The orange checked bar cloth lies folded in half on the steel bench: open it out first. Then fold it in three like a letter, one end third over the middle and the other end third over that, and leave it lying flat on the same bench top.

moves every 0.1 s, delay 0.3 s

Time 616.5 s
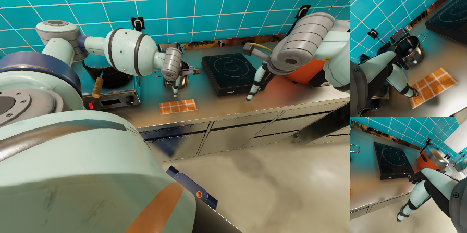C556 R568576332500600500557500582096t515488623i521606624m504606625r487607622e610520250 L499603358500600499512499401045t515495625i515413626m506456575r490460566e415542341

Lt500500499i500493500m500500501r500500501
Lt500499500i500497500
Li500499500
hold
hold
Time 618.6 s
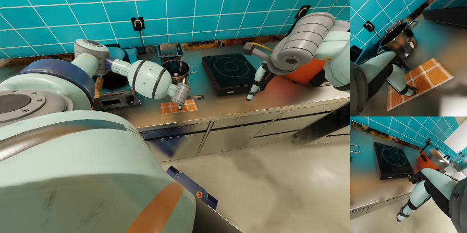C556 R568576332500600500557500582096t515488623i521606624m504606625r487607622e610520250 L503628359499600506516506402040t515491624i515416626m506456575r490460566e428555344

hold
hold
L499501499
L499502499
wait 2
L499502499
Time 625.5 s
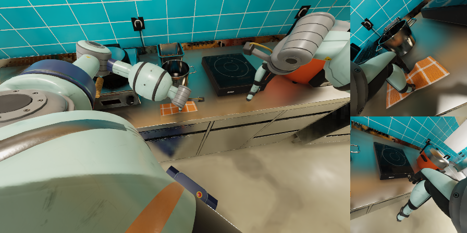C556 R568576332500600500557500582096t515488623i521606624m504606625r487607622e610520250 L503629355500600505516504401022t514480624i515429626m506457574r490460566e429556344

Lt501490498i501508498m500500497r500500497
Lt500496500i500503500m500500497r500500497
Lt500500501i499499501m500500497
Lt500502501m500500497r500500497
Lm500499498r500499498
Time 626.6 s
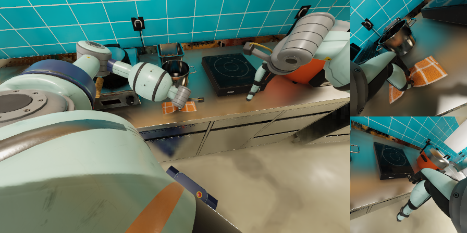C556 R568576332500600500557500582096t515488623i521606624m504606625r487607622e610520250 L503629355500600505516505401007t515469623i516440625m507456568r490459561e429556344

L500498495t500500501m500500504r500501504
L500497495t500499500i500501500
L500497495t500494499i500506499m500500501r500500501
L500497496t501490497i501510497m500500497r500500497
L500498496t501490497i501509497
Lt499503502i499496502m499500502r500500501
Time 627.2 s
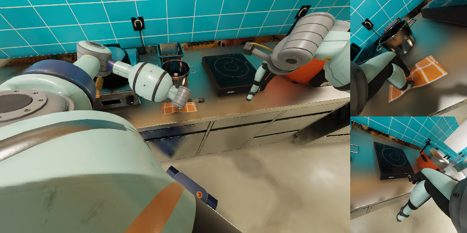C556 R568576332500600500557500582096t515488623i521606624m504606625r487607622e610520250 L503629354500600505516505401008t515470624i516438625m507456573r490460566e429556344

L499497498t499503503i499497503
L499493498t500501502i500499502
L499488498t500495500i500504500r500500501
L499486497t500493500i501506500
L499487497t500494500
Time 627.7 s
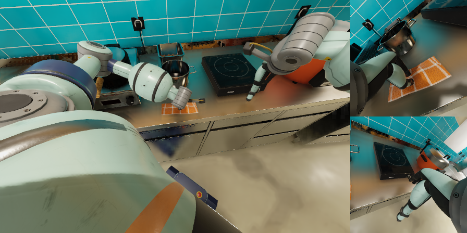C556 R568576332500600500557500582096t515488623i521606624m504606625r487607622e610520250 L504628353500600505516505401002t515466624i516442625m506456574r490460565e429556344

Lt500495500i501506499
Lt500494499i501506498
Lt500494499
L499498498t500496499i500504499
R499499498 L500493495t501495498i501506498m500500498r500500498
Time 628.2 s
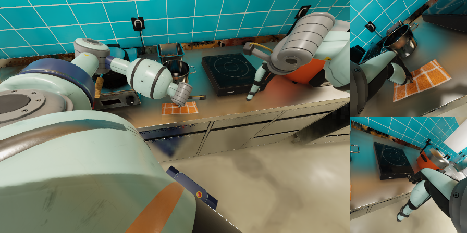C556 R568576332500600500557500582096t515488623i521606624m504606625r487607622e610520250 L504622353500600505516505401000t515460625i517447626m506456574r490460566e429554344

L500488492501501501500i501506498m501500497
L500486490r500500498
L500486490m500500498r500499498
L502492488t500495498m500500498r500499498
L502498484m500500498r500499498
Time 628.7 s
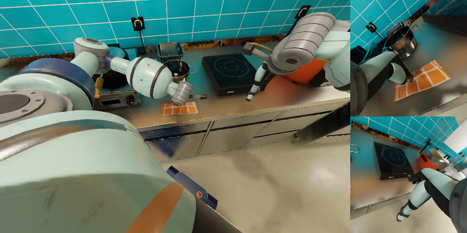C556 R568576332500600500557500582096t515488623i521606624m504606625r487607622e610520250 L504620351500600505516505401000t515459625i517448626m506456573r490460564e429554344

L502502481m500500498r500500498
L502503481
L502508481m500500499
L502512481i501504498
L502515482t501496498i501504499e517510500
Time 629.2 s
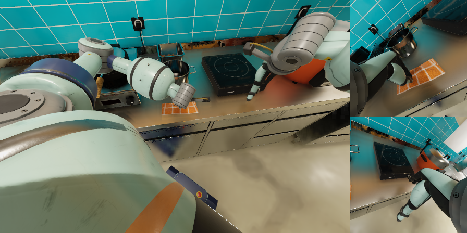C556 R568576332500600500557500582096t515488623i521606624m504606625r487607622e610520250 L505617345499600506515506401000t515459625i517448626m506456569r490459561e432555345

L502515483
L501509490
hold
hold
L499499498
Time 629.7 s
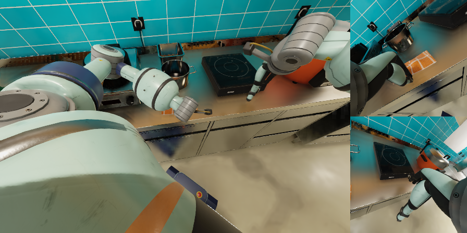C556 R568576332500600500557500582096t515488623i521606624m504606625r487607622e610520250 L506623336499600506515506401000t515459624i517448626m506456568r490459561e438560345

Lt500496499i500503499
Lt500504500i499495501m500500501r500500501
Lt500518501i498479502m500500504r500501503
Lt500527500i499475501m500500505r500501505
Li499473500m500500504
Li499484497
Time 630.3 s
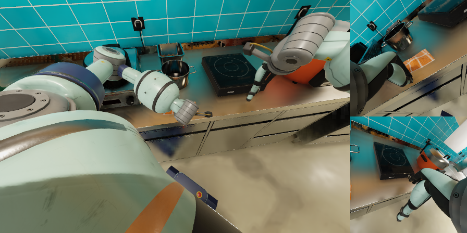C556 R568576332500600500557500582096t515488623i521606624m504606625r487607622e610520250 L506624335499600506515506401000t515461624i517449626m506456569r490459561e439561345

Li499493498
Lt500501500
L499498499
L499492501
L498485503500502500500t500499500i500501500
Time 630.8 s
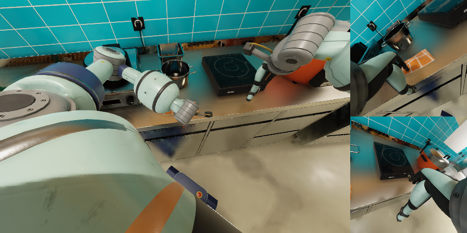C556 R568576332500600500557500582096t515488623i521606624m504606625r487607622e610520250 L506624335499600506515506401035t515488624i515418626m506456574r490460566e439561345

L496485507499514500500
L495489511499528500500
L493491514499535500500e453472494
L492491514499536500500e452474489
L493491513499536500500e455478485
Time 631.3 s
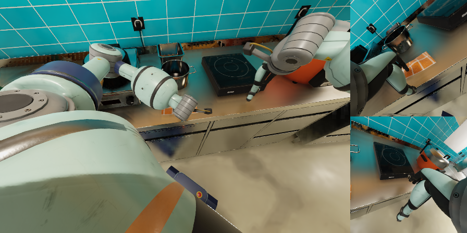C556 R568576332500600500557500582096t515488623i521606624m504606625r487607622e610520250 L506620337500600505508505400035t515487624i515419626m506456574r490460566e435557345

L494492513499536500500e458481483
L494492513498536500500e465483483
L493492513498536501500e474485486
R499500499 L494492513499533501500e486487492
L495492512499531500500e495490497
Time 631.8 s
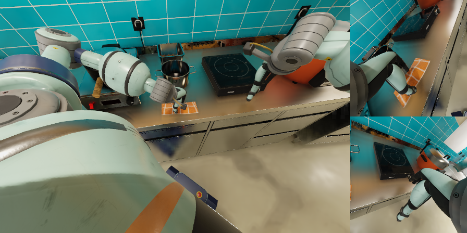C556 R568576332500600500557500582096t515488623i521606624m504606625r487607622e610520250 L503615344501600503447503416034t515487624i515420626m506456574r490460566e409545338

L496493510499529500500e501490502
L496494509500527500500
L496493509500525501500
L497495506500519500500
hold
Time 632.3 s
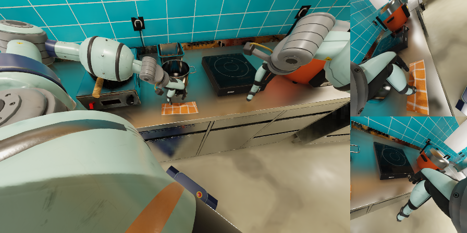C556 R568576332500600500557500582096t515488623i521606624m504606625r487607622e610520250 L501612350501600500409500459034t515487624i515420626m506456574r490460566e398538331

hold
hold
hold
hold
L499500498
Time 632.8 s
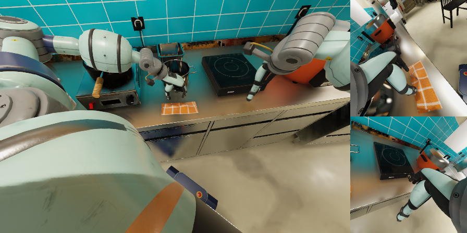C556 R568576332500600500557500582096t515488623i521606624m504606625r487607622e610520250 L500610354501600500401501484034t515487624i515420626m506456574r490460566e397536330

hold
L499500497
hold
hold
hold
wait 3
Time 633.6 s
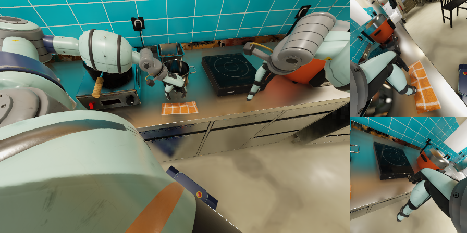C556 R568576332500600500557500582096t515488623i521606624m504606625r487607622e610520250 L500610353501600500401500484034t515487624i515420626m506456574r490460566e397537331

L499502499500489500500t500497500i500503500
Re499506503 L500504499500478500500e508510506
L501506498501471499500t501492499i501508499m500500498r500500498e510516506
L502507498501469499500t500498500i500501500m500500501r500500501e513516509
L503506499501468498500m500500501r500500501
L503505500502467498500
L503506500502466498500
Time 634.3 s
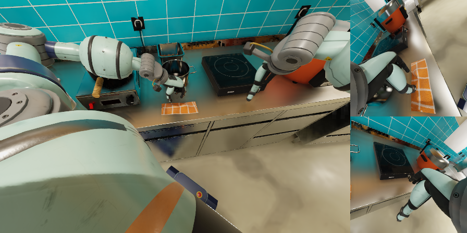C556 R568576332500600500557500582096t515488623i521606624m504606625r487607622e610520250 L500612353501600501411501454026t515482624i515425625m506456573r490460565e397540330

L503506500502466499500
L502507499501466499500
L502506499502466499500
L503507499502466500500e546518519
L503506499502466500500e548517517
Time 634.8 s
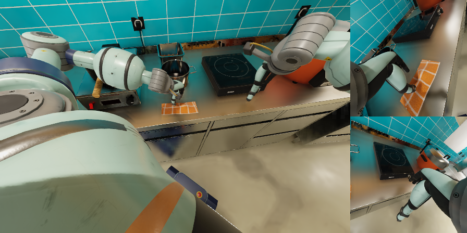C556 R568576332500600500557500582096t515488623i521606624m504606625r487607622e610520250 L502616354502600504453504412029t515483624i515423626m506456574r490460566e405546335

L502512499501473500500e540515512
L500521499501486501500
L498523500
L498517499
L498511499
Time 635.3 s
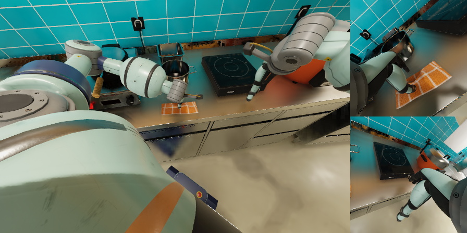C556 R568576332500600500557500582096t515488623i521606624m504606625r487607622e610520250 L503621354501600506505506400029t515483624i515423626m506456574r490460566e423554342

L499509498
L500507499
L500503499
Lt502501500
hold
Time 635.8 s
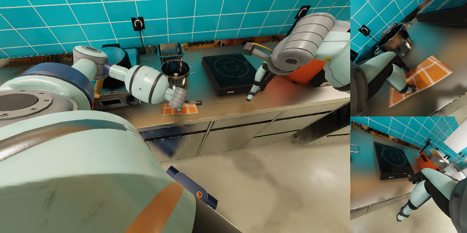C556 R568576332500600500557500582096t515488623i521606624m504606625r487607622e610520250 L503628354500600507506507400028t514482624i515423626m506456574r490460566e425559342

hold
L499503498t502500501i500502500
L499503497501500500500t502495500i501506499m500500499r500500499
L499503496t502500501i500502500m499500500r500500499
L498503496t502498500i500503500m499500500r500499500
L499503496501500500500t502497500i500504500r500500501
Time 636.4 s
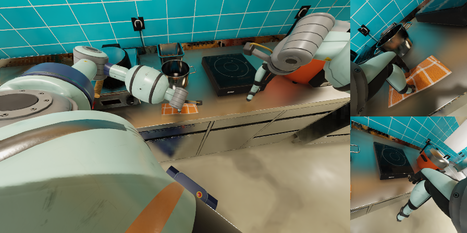C556 R568576332500600500557500582096t515488623i521606624m504606625r487607622e610520250 L503629354500600507506507400028t513482624i515423626m506456574r490460566e426559342

L499502496t502497501i500505500
L499501496500500500500t501498501i499505500m501500500
L499500496498500500500t501497501i499505500
L499500496t502496500i500505500
L499499496t501496500i500506500
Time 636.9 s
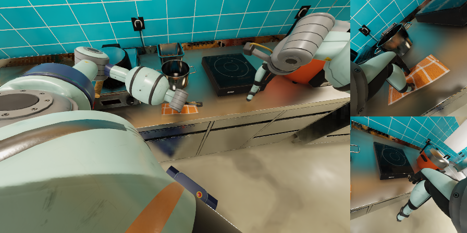C556 R568576332500600500557500582096t515488623i521606624m504606625r487607622e610520250 L504629353500600507506507400019t514477624i516429625m506456574r490460566e426560342

L499498495t501496500i501506500
L499498496t500496500i500506500
Lt500496500i501506500
L499499498t500496500i501506500
Lt500496500i501506500
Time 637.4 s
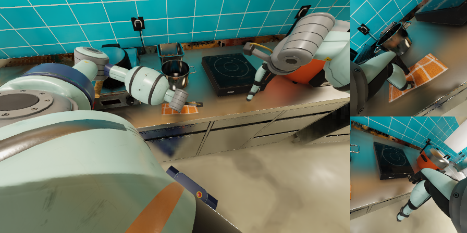C556 R568576332500600500557500582096t515488623i521606624m504606625r487607622e610520250 L503628351500600505506505400009t515470624i515438626m507456574r490460566e426560342

Lt500496500i501506500
Lt500496500i501506499
Lt500495500i501506498
Lt500495500i501505498
Lt500494500
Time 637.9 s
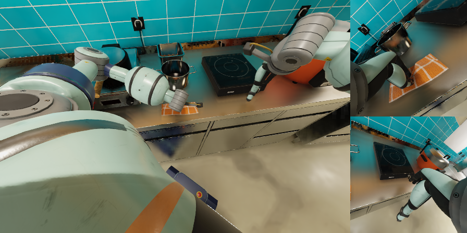C556 R568576332500600500557500582096t515488623i521606624m504606625r487607622e610520250 L503628351500600506506506400000t515465624i517446626m507456574r490460566e426560342

L499499500i499500500
Lt500492497i500506498r500500499
Lt501488495i501511496m500500497r500500497
Lt502485495i503515495
Lt502485495m500500497r500500497
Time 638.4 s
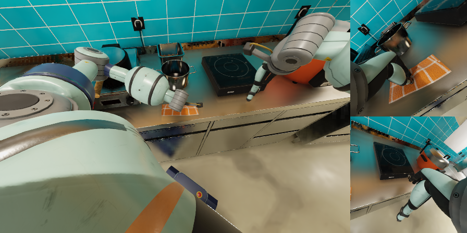C556 R568576332500600500557500582096t515488623i521606624m504606625r487607622e610520250 L503628351500600505506505400000t515462626i517447626m507456574r490460566e426560342

Lm500500497r500500497
Lm500500497r500500497
Lm500500497r500500497
L499499503500499500500m500500497r500499497
L499499507500498500500m500500497r500499497
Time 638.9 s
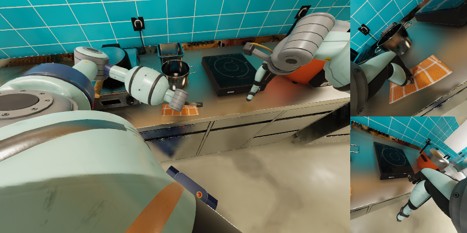C556 R568576332500600500557500582096t515488623i521606624m504606625r487607622e610520250 L503628351500600506506506400000t515463625i518449626m507456570r490460562e426560342

L498499510500497500500m500500497
L498498511500496500500m500500497r500499498
L498494507m500499498
L499491502r500499499
L499490498r500499499
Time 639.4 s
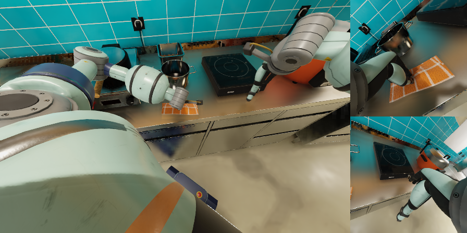C556 R568576332500600500557500582096t515488623i521606624m504606625r487607622e610520250 L503628354500600505509505401000t515463625i519449626m507456565r490459558e426559342

L500489496
L500489495
L500490495e507495504
L499493496
hold
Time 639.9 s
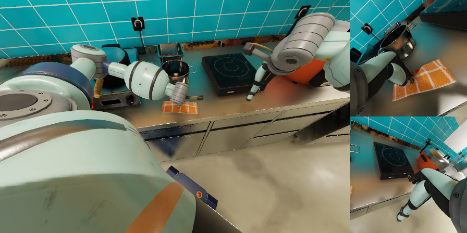C556 R568576332500600500557500582096t515488623i521606624m504606625r487607622e610520250 L503624355500600505511505401000t515463625i519449626m507455563r490457556e425558342

hold
hold
L499500499
L499498497
L500494492500499500500
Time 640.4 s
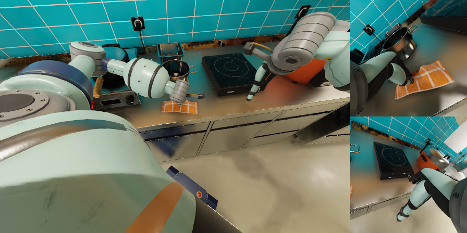C556 R568576332500600500557500582096t515488623i521606624m504606625r487607622e610520250 L503621354500600505511505401000t515463625i519449626m507455563r490457556e425556343

L501489488500498500500
L501488485500497500500
L501489484500497500500
L501494483500498500500
L500500481500498500500
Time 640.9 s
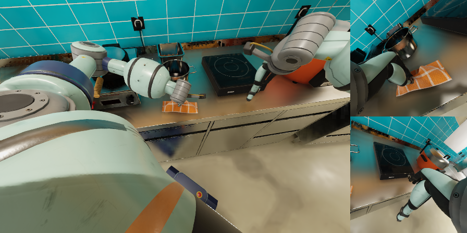C556 R568576332500600500557500582096t515488623i521606624m504606625r487607622e610520250 L503618351500600505513505401000t515463625i519449626m507455563r490457556e426556343

L500502480500498500500
L501504480500498500500
L501508481500498500500
L501512481500498501500
L501514482
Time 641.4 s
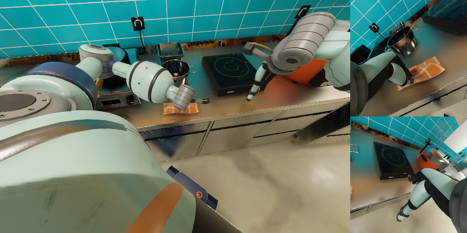C556 R568576332500600500557500582096t515488623i521606624m504606625r487607622e610520250 L504617342500600505517505402000t515463625i519449626m507455563r490457556e430558344

L501512485500499500500e514507500
L500507490e509503500
hold
hold
hold
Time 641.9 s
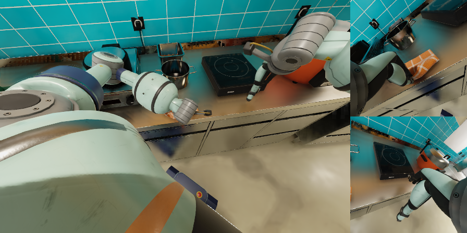C556 R568576332500600500557500582096t515488623i521606624m504606625r487607622e610520250 L504623334499600505519505402000t515463625i519449626m507455563r490457556e436564343

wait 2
Lt501488496i500508497m500500501r500500501
Lt500504499i498492500m500501505r500502505
Lt499519499i496473501m500502508r500500507
Lt500523499i497471500m500500506r500502508
Lt500519500i498480499m500500506r500501505
Lr500501503
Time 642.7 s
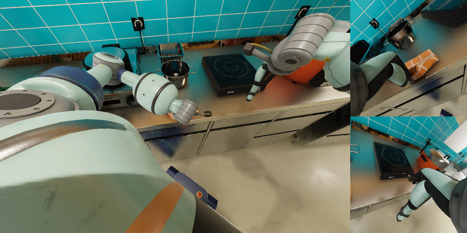C556 R568576332500600500557500582096t515488623i521606624m504606625r487607622e610520250 L505623334499600505519505402000t515464625i517446626m507456566r490458559e437565343

Lt500503500
hold
hold
hold
L499497499500502500500
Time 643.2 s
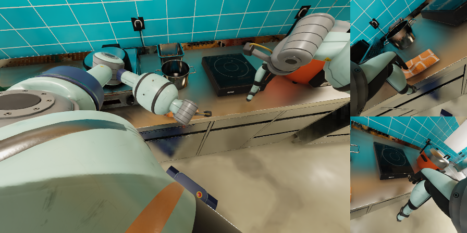C556 R568576332500600500557500582096t515488623i521606624m504606625r487607622e610520250 L505623334499600505519505402034t515487625i515420626m507457574r490459566e437565343

L499493501500505500500
L499490502501506500500
L498488502501507500500
L497489505500514500500
L497491510499525500500
L496493513498532500500
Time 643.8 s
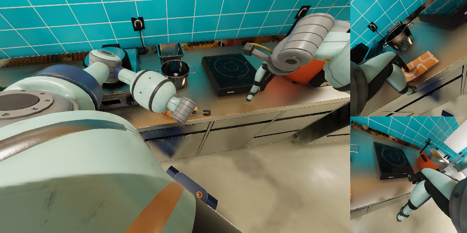C556 R568576332500600500557500582096t515488623i521606624m504606625r487607622e610520250 L504621335500600506513506401034t515487625i515420626m507457574r490459566e435563343

L494493514498534500500
L494492514499535500500e458474487
L495492514499535500500
L496492514499535500500
L496493514498534501500
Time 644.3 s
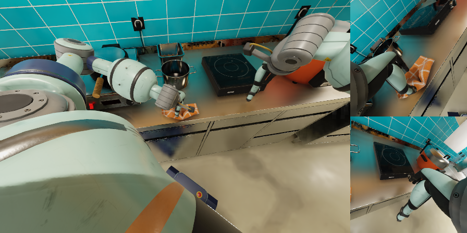C556 R568576332500600500557500582096t515488623i521606624m504606625r487607622e610520250 L503617341501600503465503406034t515487625i515420625m507457574r490459566e417553340

L496493513499533501500
L496493512499531500500
L496493511499529500500e501488502
L497493511500528500500e507490506
L498493510500527500500
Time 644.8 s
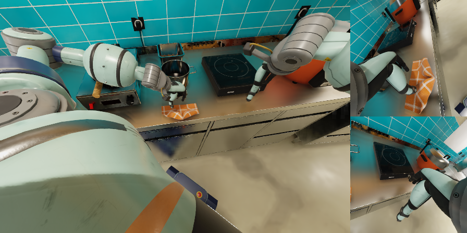C556 R568576332500600500557500582096t515488623i521606624m504606625r487607622e610520250 L501613348500600501418501443034t515487625i515420625m507457574r490459566e400543332

L498496507500520500500
L499497503500510500500
hold
hold
L499500497
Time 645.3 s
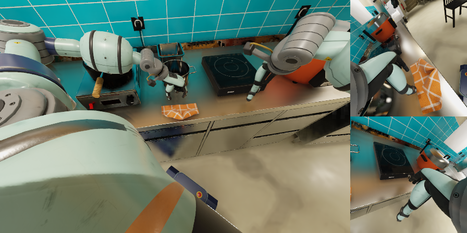C556 R568576332500600500557500582096t515488623i521606624m504606625r487607622e610520250 L500610354501600500402501483034t515487625i515420625m507457574r490459566e397538330

hold
hold
L499500498
L499500497
hold
hold
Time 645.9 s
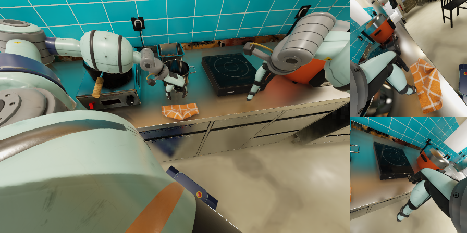C556 R568576332500600500557500582096t515488623i521606624m504606625r487607622e610520250 L500610354500600500401500483034t515487625i515420625m507457574r490459566e398538331

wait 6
L499499499
hold
hold
hold
L502513502500502500500
L504528505500503499500
L506536507500503498500
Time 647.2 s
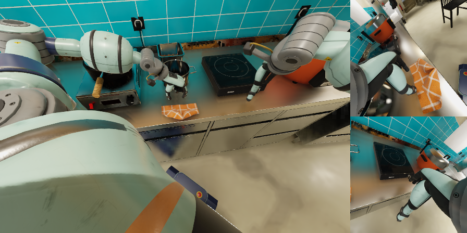C556 R568576332500600500557500582096t515488623i521606624m504606625r487607622e610520250 L500610353500600500401500483034t515487625i515420625m507457574r490459566e398538331

L506534506501503498500
L504525503
L501517499
L499513497
L499511497
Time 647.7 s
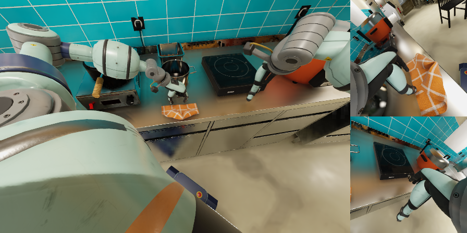C556 R568576332500600500557500582096t515488623i521606624m504606625r487607622e610520250 L503623356502600500401502488034t515487625i515420625m507457574r490459566e403542334

L499507498
hold
hold
hold
L498505496
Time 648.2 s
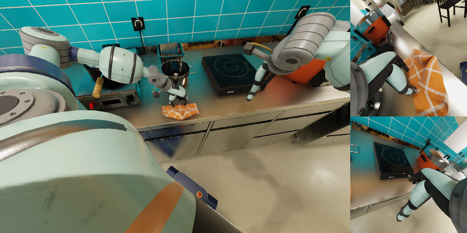C555 R568576332500600500557500582096t515488623i521606624m504606625r487607622e610520250 L503629357502600501401502488034t515487624i515420625m507457574r490459566e405544336

L500505487
L502505478500499499500
L504505472499498499500t503499500
L504505470t505499501
L504505469499498499500t507498501i501500500
